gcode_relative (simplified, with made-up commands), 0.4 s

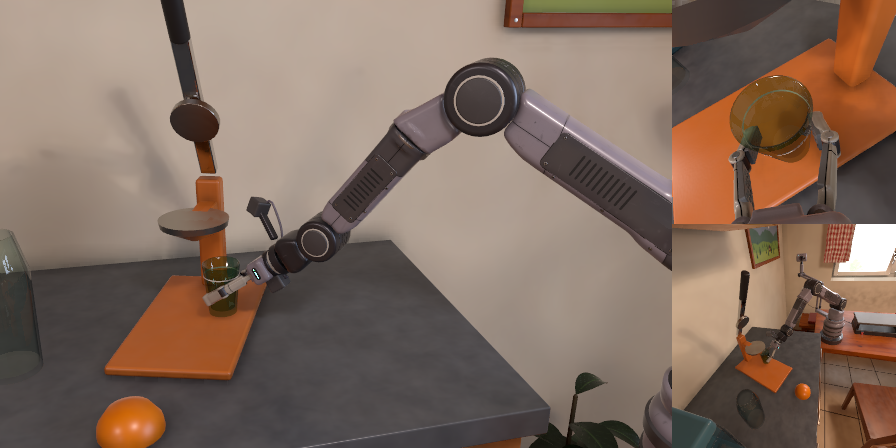R 665 86 58, 82 11 -56, 13 -99 -1, 48. Camera 78 765 478, 47 -82 -33, -86 -50 1

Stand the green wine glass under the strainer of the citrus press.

G91 G1 X37.5 Y3.9 Z-7.4 A0.0 B0.0 C0.0 S41.7
